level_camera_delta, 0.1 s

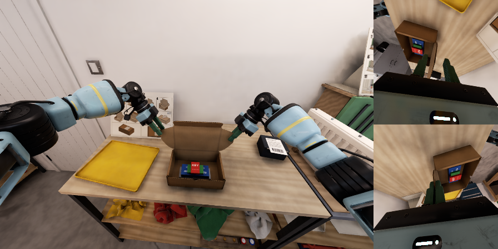R 208 391 445, -51 86 -3, -7 -7 -99, 2. L -126 364 474, 51 86 -10, 7 8 99, 39. Base. Head 5 35. Camera 1404, 0 57 82, 100 0 0

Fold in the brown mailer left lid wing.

R500500500500500500498 L514524497500500500500 B500500500
